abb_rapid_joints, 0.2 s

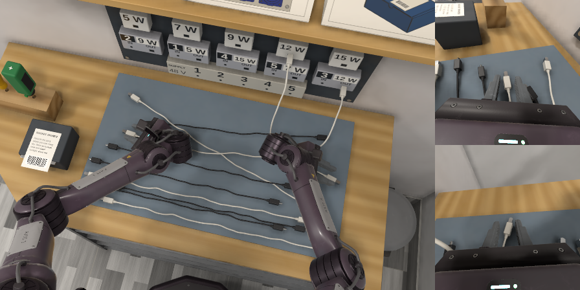R joints 40 17 -49 57 -33 -107 -31, 563 -306 38, 1 -82 -57, -100 0 0, 31. L joints 40 26 -68 73 -6 -100 -57, 570 268 37, 28 77 -57, 94 -34 0, 29. Torso joints 780. Base. Camera 149 -68 1202, 35 7 -93, 21 -98 0
T_ROB_R: MoveAbsJ [40.1,17.3,-48.9,56.6,-33.2,-107.0,-30.6], vmax, fine, tool0;
T_ROB_R: g_MoveTo 30.8;
T_ROB_L: MoveAbsJ [40.2,25.5,-67.6,72.7,-6.2,-99.9,-56.7], vmax, fine, tool0;
T_ROB_L: g_MoveTo 28.8;
Set_torso [779.7];
Set_base [0.0,0.0,0.0];

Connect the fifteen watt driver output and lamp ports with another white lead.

T_ROB_R: MoveAbsJ [40.9,16.5,-50.8,53.6,-32.5,-104.9,-30.0], vmax, fine, tool0;
T_ROB_L: MoveAbsJ [40.2,24.5,-68.6,70.3,-5.9,-98.5,-55.9], vmax, fine, tool0;
Set_base [0.1,0.0,0.0];
